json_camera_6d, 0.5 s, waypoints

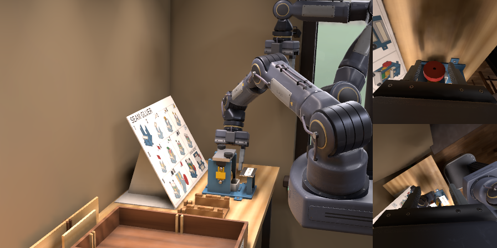R 327 -169 1758, -1 98 21, 76 15 -63, 67. L 146 144 1712, -11 99 -12, 96 7 -26, 63. Base. Camera 552, 2 -98 -21
{"right": {"position": [0.327, -0.169, 1.758], "rotation": [0.646, -0.155, 0.747, 0.763, 0.149, -0.629], "gripper": 0.067}, "left": {"position": [0.146, 0.144, 1.712], "rotation": [0.250, 0.142, 0.958, 0.963, 0.072, -0.261], "gripper": 0.063}, "base": [0.000, 0.000, 0.000]}

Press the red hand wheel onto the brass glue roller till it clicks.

{"right": {"position": [0.327, -0.169, 1.758], "rotation": [0.646, -0.154, 0.747, 0.763, 0.150, -0.629], "gripper": 0.067}, "left": {"position": [0.139, 0.154, 1.692], "rotation": [0.248, 0.143, 0.958, 0.963, 0.072, -0.260], "gripper": 0.063}, "base": [0.000, 0.000, -0.001]}
